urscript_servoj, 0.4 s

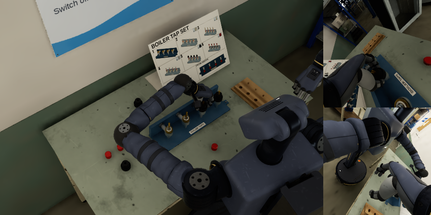R joints 150 97 -111 125 -32 109 124, 230 -330 1092, 0 0 -100, -34 94 0, 53, tips 15 13 124, 24 81 125, 6 81 125, -10 40 66, -22 39 60. L joints 82 25 -84 97 97 -59 -23, 475 -41 908, 0 0 -100, 2 100 0, 35, tips 17 -22 124, 23 -72 125, 6 -71 125, -10 -43 56, -22 -42 51. Torso joints 623. Base. Camera -253 512 2139, 53 -25 -81, -43 -90 0
servoj([2.6193, 1.6874, -1.9314, 2.1806, -0.5633, 1.8981, 2.1606]) # right
rq_move(113) # right
set_thumb([0.015, 0.013, 0.124]) # right
set_index([0.024, 0.081, 0.125]) # right
set_middle([0.006, 0.081, 0.125]) # right
set_ring([-0.010, 0.040, 0.066]) # right
set_little([-0.022, 0.039, 0.060]) # right
servoj([1.4384, 0.4448, -1.4609, 1.6998, 1.6967, -1.0380, -0.4093]) # left
rq_move(163) # left
set_thumb([0.017, -0.022, 0.124]) # left
set_index([0.023, -0.072, 0.125]) # left
set_middle([0.006, -0.071, 0.125]) # left
set_ring([-0.010, -0.043, 0.056]) # left
set_little([-0.022, -0.042, 0.051]) # left
set_torso([0.623])
set_base([0.000, 0.000, 0.0000])

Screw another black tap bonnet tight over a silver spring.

servoj([2.6206, 1.6846, -1.9298, 2.1781, -0.5603, 1.8990, 2.1625]) # right
set_little([-0.021, 0.039, 0.060]) # right
servoj([1.4289, 0.2126, -1.4089, 1.2909, 2.0264, -1.5178, -1.3512]) # left
rq_move(202) # left
set_thumb([0.018, -0.049, 0.116]) # left
set_index([0.021, -0.057, 0.121]) # left
set_middle([0.006, -0.057, 0.121]) # left
set_torso([0.622])
set_base([0.000, 0.000, 0.0004])
